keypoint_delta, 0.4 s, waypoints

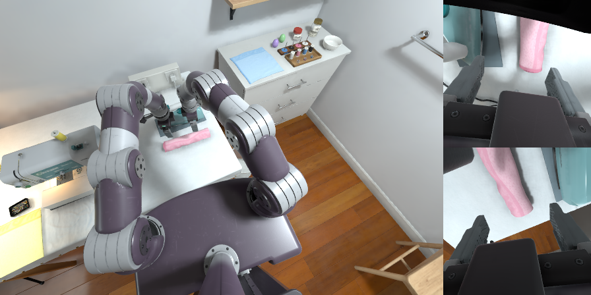R -143 765 536, 0 100 6, -18 -6 98, 90. L -269 768 504, -2 99 12, 17 12 -98, 90. Base. Camera 926, 0 89 45, 100 0 0

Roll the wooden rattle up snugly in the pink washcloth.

done
